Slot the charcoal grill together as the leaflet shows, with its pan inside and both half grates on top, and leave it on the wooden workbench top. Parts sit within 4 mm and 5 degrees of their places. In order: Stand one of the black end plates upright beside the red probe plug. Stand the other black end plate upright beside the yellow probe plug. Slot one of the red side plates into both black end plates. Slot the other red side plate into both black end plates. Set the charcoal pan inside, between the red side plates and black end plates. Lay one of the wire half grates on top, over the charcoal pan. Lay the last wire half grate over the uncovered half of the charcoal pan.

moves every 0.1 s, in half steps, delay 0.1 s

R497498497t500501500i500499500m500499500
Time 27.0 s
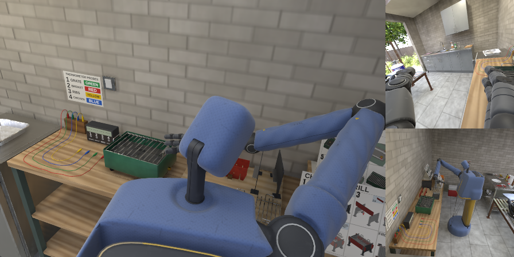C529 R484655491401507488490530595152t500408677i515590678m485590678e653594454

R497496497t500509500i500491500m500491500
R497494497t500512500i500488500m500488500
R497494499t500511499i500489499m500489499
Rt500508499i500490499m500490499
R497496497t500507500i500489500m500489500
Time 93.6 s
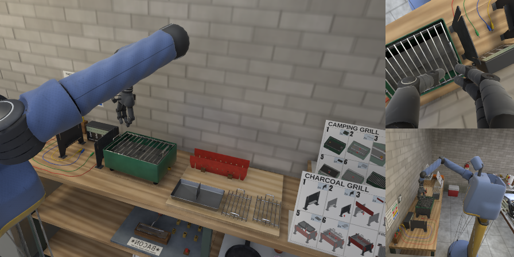C529 R421675576491600502438493578021t500478676i515521678m485521678e485549489

R616502471508532483500e547498444
R615506469508532483500e543504448
R613508470505532482500e536504453
R616508471505532482500e531506460
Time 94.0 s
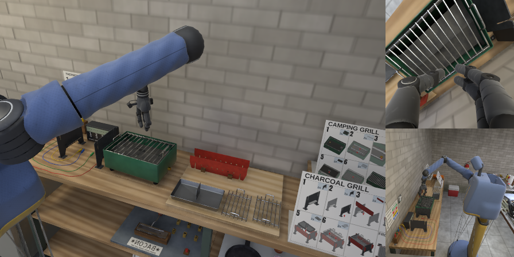C529 R448676569504600509458493590021t500478676i515521678m485521678e496548475

R618508474505534482500e527508466
R619510473504534481500e522508471
R619510473503532481500e518512477
R621510473501532482500e516514482
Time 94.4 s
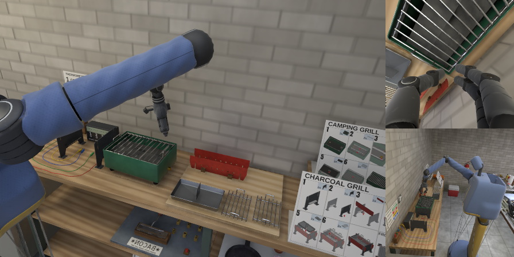C529 R475679563518598510481493598021t500478676i515521678m485521678e502549466

R620510471501530482500e513514485
R620512469500530480500e512516488
R620510469498528481500e511518491
R618508470497526484500e510520493
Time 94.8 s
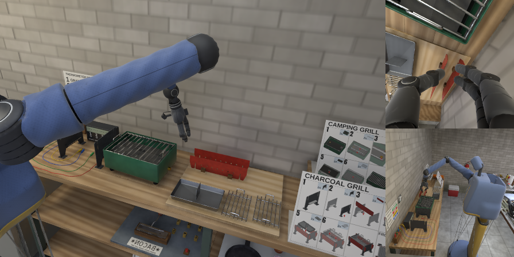C529 R503682556532595504504494600021t500478676i515521678m485521678e506551461

R619508467498526486500e510520493
R614508467498524486500e510522493
R600506469497518488500e508524499
R578504474498514490500e506520499
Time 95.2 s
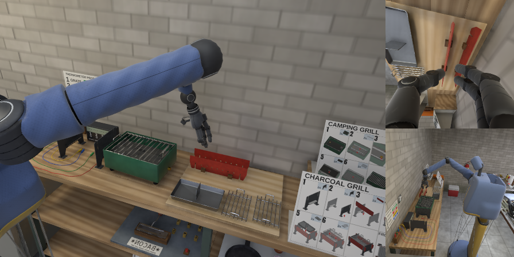C529 R530685549541591496523494597021t500478676i515521678m485521678e509554458

R553502481499508492500e503516503
R530500489500504496500e502512504
R513498494501502497500
R504496498499502498500
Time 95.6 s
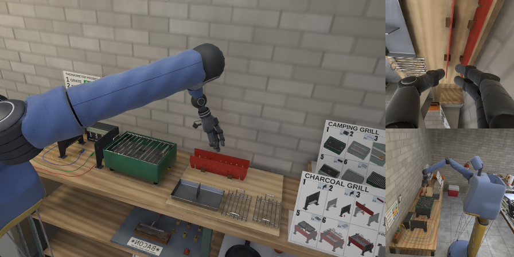C529 R544687544544589492529494595021t500478676i515521678m485521678e510556457

hold
hold
R497496499
hold
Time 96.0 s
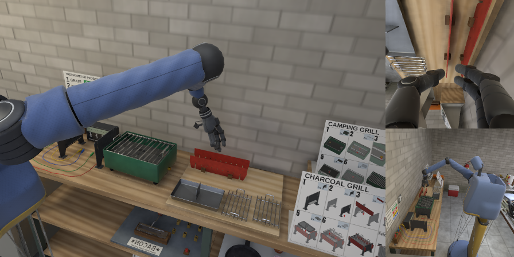C529 R545687544545589491530495595021t500478676i515521678m485521678e510556457

hold
hold
R495494498
R493494499
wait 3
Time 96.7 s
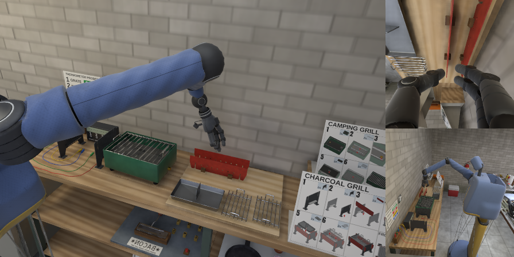C529 R544686544545589491530495595021t500478676i515521678m485521678e510556457

R497514499
R497534499
R498556496
R500572496e513570505
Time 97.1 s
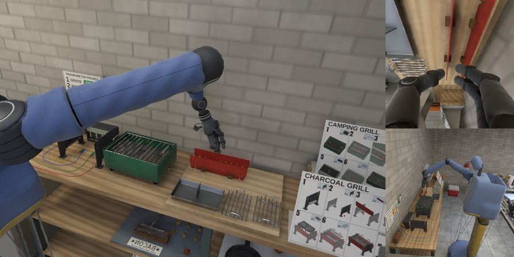C529 R544692544545589491530495595021t500478676i515521678m485521678e510559458

R500580496e513578505
R500580496502500499500t500504500i500495500m500495500e510576507
R497564497t500505500e505560507
R497546497i500494500m500494500
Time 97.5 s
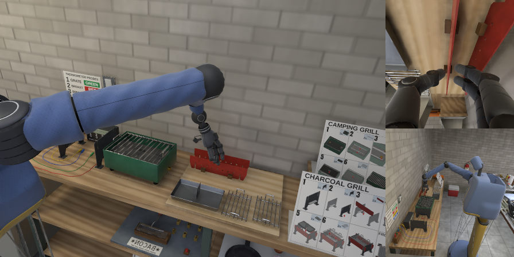C529 R545710543545589491530495595017t500480676i515519678m485519678e512573460

R496530500t500505500i500494500m500494500
R497524499t500505500i500494500m500494500
R497512499t500505500i500494500m500494500
Rt500505500i500494500m500494500
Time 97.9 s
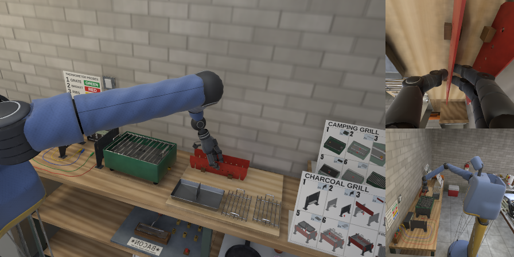C529 R545717543545589491530494595004t500486676i515512678m485512678e512579461

Rt500505500
Rt500507497i500494497m500494497
Rt500515492i500488494m500488494
Rt500522487i500482490m500482490
Rt500521488i500483491m500483491
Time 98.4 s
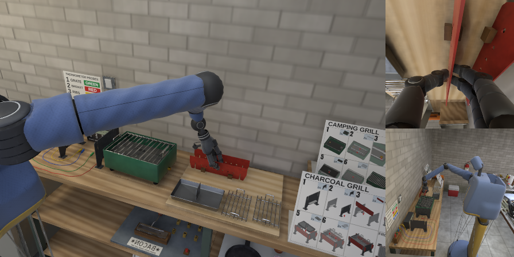C529 R545717543545589491530494595000t500488676i515509678m485509678e512579461

Rt500521489i500482492m500482492
hold
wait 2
R497492497
hold
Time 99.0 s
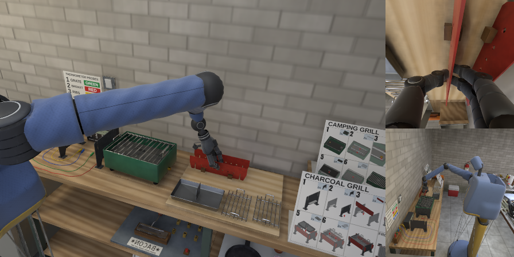C529 R545717543545589491530494595000t500489676i515509678m485508678e512579461

hold
hold
R497476499
R497456497
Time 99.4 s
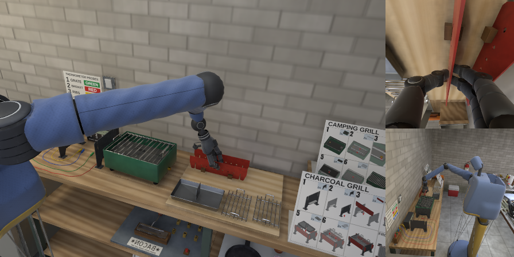C529 R545717543545589491530494595000t500489676i515509678m485508678e512579461

R489432494500496500500e504468485
R481414491500488500500e508454473
R468400486500480500500e512446458
R454398481500472500500e515446445
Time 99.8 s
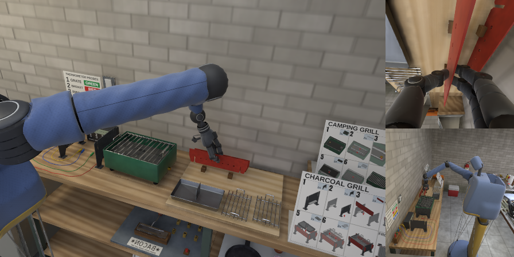C529 R543703542546589495524494597000t500489676i515509678m485508678e514571455

R440402483498464501500e513446442
R432408484498462501500e509448446
R422416486498460501500e508458448
R413424491498458501500e507466451
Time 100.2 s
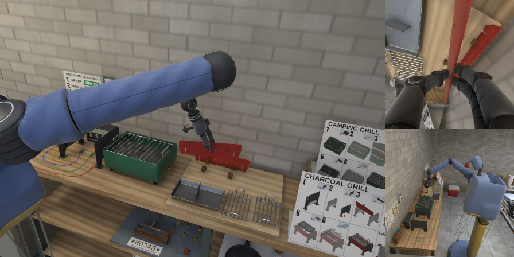C529 R530683539545589507497493600000t500489676i515509678m485508678e517558442

R404438495500456500500e504470459
R397446500500454500500e504480465
R396458502498452501500e502484475
R397468504498450501500e502490479
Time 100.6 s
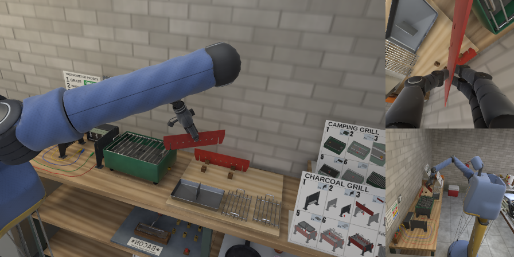C529 R509671538541589522464494593000t500489676i515508678m485508678e518551432

R397474509498450501500e503496483
R397478510499452503500e503502488
R398482512501452502500e504504489
R400484511501450502500e504506489
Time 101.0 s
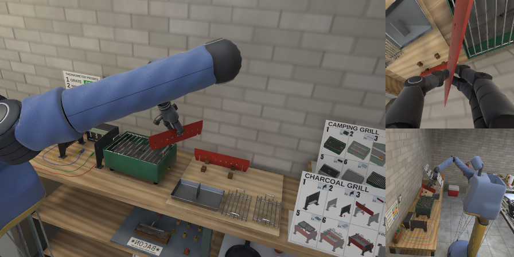C529 R487666540530589534433495574000t500489676i515509678m485508678e518548430

R403484512501450502500e503506492
R404484514501450502500e503510497
R403484519501450502500e500508504
R404486521499450503500e500508509
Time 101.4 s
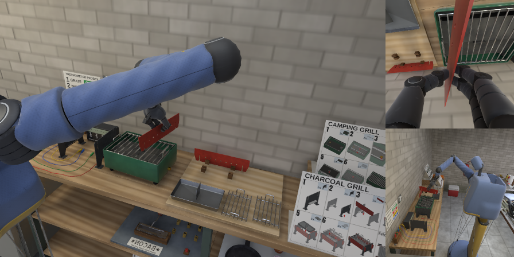C529 R466664543516589543410495544000t500489676i515508678m485508678e517547430

R404488521499450503500e499510513
R406492520501452502500e497512519
R404494521501452502500e497512523
R402494521501450502500e493510529
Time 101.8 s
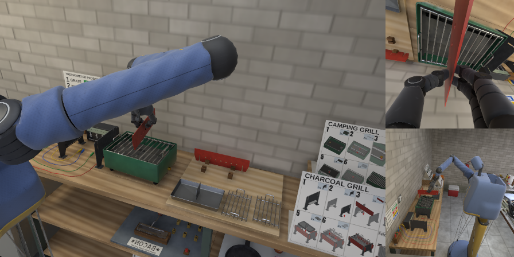C529 R446663548499589545401495509000t500489676i515508678m485508678e516547435

R403496523501450502500e490510537
R403500523501450502500e485514546
R401502524501450502500e481512552
R399504523501450502500e478514558
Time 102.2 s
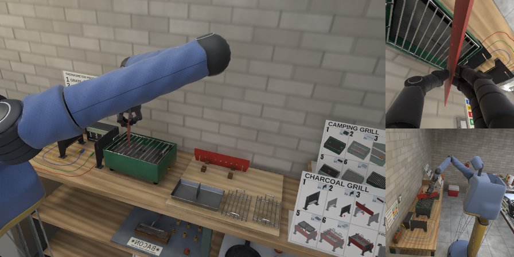C529 R425663553483589542404495472000t500489676i515508678m485508678e512547445

R396508522501450502500e474512564
R394508523501452502500e469512568
R392508522501452502500e461510574
R390512523499452503500e453514582
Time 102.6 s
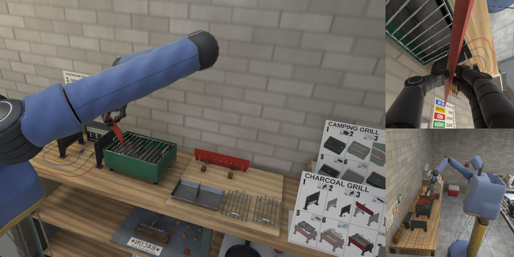C529 R403666558469589533421495439000t500489676i515508678m485508678e505548461

R390510523501454502500e449512582
R389512521501458502500e442512582
R388510519501460502500e436512583
R392510517500462500500e434510579
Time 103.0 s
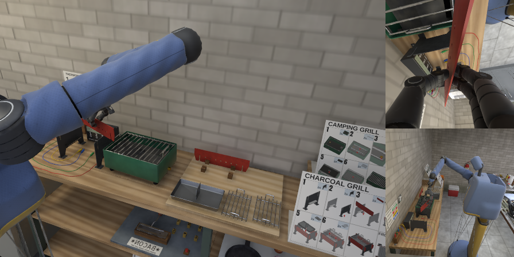C529 R378670562459589520445494416000t500489676i515508678m485508678e493549480

R398510517500466500500e436510572
R411510515501472502500e438512562
R435504511501482502500
R461500506500490500500
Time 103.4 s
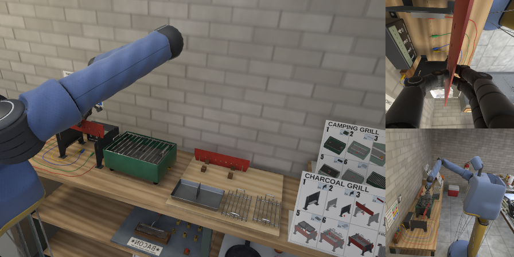C529 R358673566455589509467493406000t500489676i515508678m485508678e477551497

R481496502
R491496500i500481490
R496496500503500501500
hold
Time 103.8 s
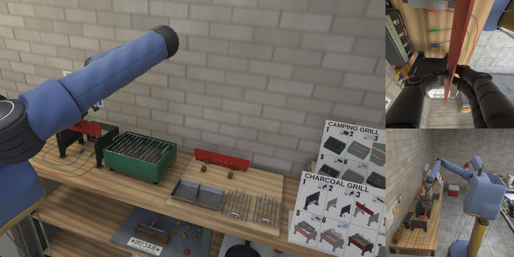C529 R354674567455589508470494405000t500489676i515508678m485508678e473551500

hold
hold
R497494497
R497500497497498499500
R495508498494496501500
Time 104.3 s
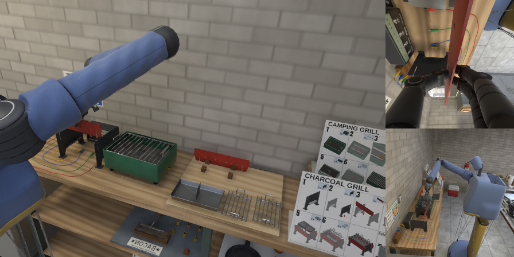C529 R354674567455589509470494405000t500489676i515508678m485508678e474552500

R494522501494494501500
R496538502
R497546499e498536514
R499548498e499534512
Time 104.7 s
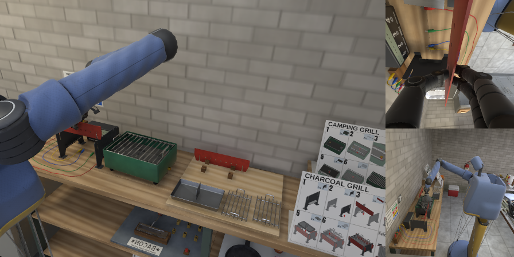C529 R353679567454589504473491404000t500489676i515508678m485508678e472556503

R499544498e498530510
R497538497e498532510
R497532499500500500500e498530510
R497528499e499524507
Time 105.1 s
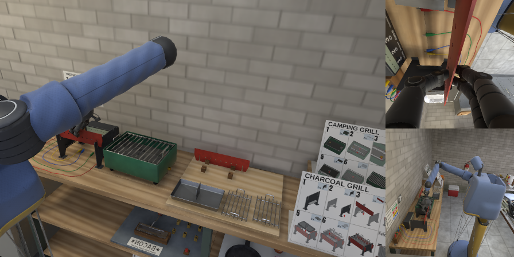C529 R354690567454589504473491404000t500489676i515508678m485508678e471563506

R499526498e498522505
R498526501e498520505
R498524501e496520506
R500524500e498522505
